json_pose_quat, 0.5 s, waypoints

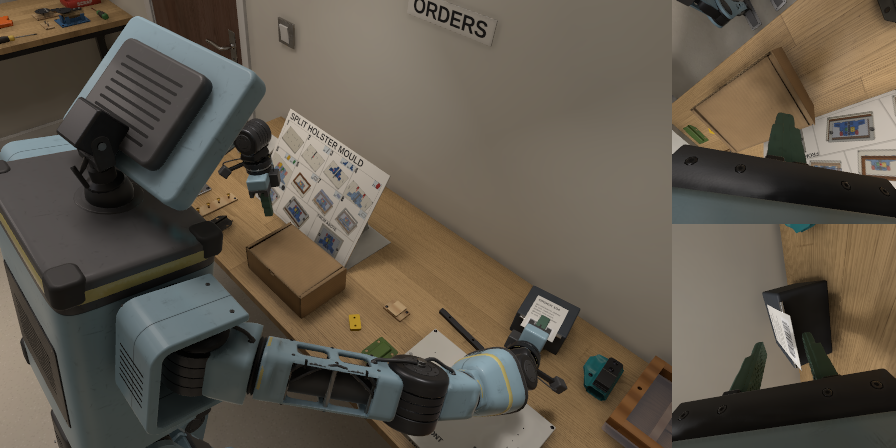R 701 -506 940, 93 17 -34, -33 -7 -94, 46. L 421 145 1020, 0 -21 -98, 70 70 -14, 0. Base. Camera -116 -680 1881, 50 53 -68, 75 -67 3
{"right": {"position": [0.701, -0.506, 0.940], "rotation": [0.442, -0.631, 0.520, -0.369], "gripper": 0.046}, "left": {"position": [0.421, 0.145, 1.020], "rotation": [0.041, 0.374, 0.922, -0.095], "gripper": 0.000}, "base": [0.000, 0.000, 0.000]}

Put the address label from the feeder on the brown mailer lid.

{"right": {"position": [0.700, -0.505, 0.940], "rotation": [0.443, -0.633, 0.518, -0.368], "gripper": 0.001}, "left": {"position": [0.420, 0.145, 1.020]}}
